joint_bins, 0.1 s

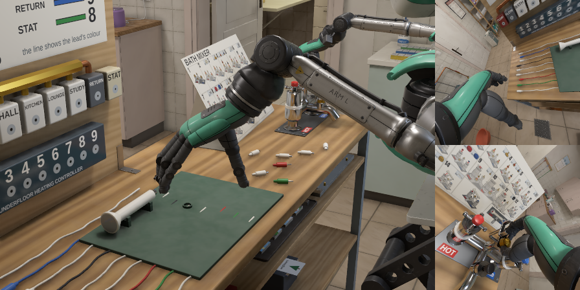R joints 94 82 -88 77 86 -48 -9, 553 -575 162, 9 -17 -98, 100 5 9, 18, tips 14 30 124, 24 62 125, 6 65 125, -10 40 61, -21 39 54. L joints 101 121 -69 130 82 -81 36, 311 494 273, 1 0 -100, -88 -47 -1, 96, tips 15 12 123, 21 -106 124, 4 -106 125, -13 -107 122, -28 -104 102. Torso joints 274. Base. Camera -101 1195 648, 45 -81 -36, -88 -48 0

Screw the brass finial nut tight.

148 123 105 135 97 114 183 7 128 128 128 128 128 128 128 128 128 128 128 128 128 128 128 128 128 128 128 128 128 128 255 128 128 128 128 128 128 128 128 128 128 128 128 128 128 128 128 128 128 128
